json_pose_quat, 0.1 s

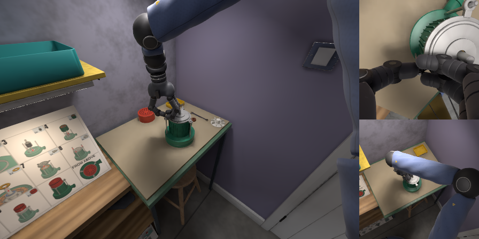R 682 -30 161, 2 -10 -100, -32 -94 9, 0, tips 0 -12 158, 15 5 157, -15 13 161. Base. Head -8 36. Camera 142 -16 536, 80 -12 -59, -15 -99 0
{"arm": {"position": [0.682, -0.030, 0.161], "rotation": [0.046, 0.985, -0.164, 0.016], "gripper": 0.000, "thumb": [0.000, -0.012, 0.158], "index": [0.015, 0.005, 0.157], "middle": [-0.015, 0.013, 0.161]}, "base": [0.000, 0.000, 0.000], "head": [-0.147, 0.632]}

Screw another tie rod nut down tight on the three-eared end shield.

{"arm": {"position": [0.680, -0.033, 0.160], "rotation": [0.043, 0.928, -0.370, 0.027], "thumb": [0.000, -0.006, 0.154], "middle": [-0.015, 0.005, 0.157]}, "head": [-0.145, 0.632]}
